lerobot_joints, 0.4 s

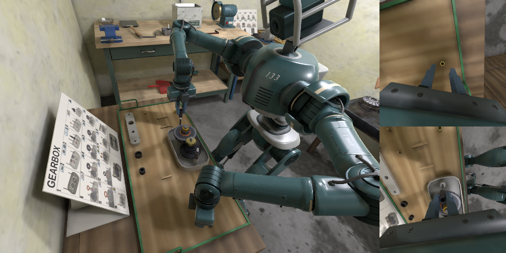R joints 106 36 -102 115 -79 83 -14, 391 -111 160, 0 0 -100, -100 0 0, 17. L joints 106 56 -121 99 -84 71 13, 465 309 74, 0 0 -100, 45 89 0, 34. Torso joints 361. Base. Camera 622 505 676, -31 -67 -68, -93 36 7
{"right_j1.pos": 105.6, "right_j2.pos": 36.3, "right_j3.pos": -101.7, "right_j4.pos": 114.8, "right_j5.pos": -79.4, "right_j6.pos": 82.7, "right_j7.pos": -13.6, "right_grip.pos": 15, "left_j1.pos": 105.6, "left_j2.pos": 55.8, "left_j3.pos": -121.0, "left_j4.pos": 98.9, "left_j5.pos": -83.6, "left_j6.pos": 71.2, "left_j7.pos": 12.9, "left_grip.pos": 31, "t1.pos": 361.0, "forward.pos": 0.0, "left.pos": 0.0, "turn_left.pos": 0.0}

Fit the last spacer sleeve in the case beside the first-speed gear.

{"right_j1.pos": 105.4, "right_j2.pos": 36.3, "right_j3.pos": -101.9, "right_j4.pos": 114.9, "right_j5.pos": -79.7, "right_j6.pos": 82.5, "right_j7.pos": -13.0, "right_grip.pos": 0, "left_j1.pos": 105.6, "left_j2.pos": 55.8, "left_j3.pos": -121.0, "left_j4.pos": 98.9, "left_j5.pos": -83.6, "left_j6.pos": 71.2, "left_j7.pos": 12.9, "left_grip.pos": 31, "t1.pos": 361.1, "forward.pos": -0.1, "left.pos": 0.1, "turn_left.pos": 0.0}
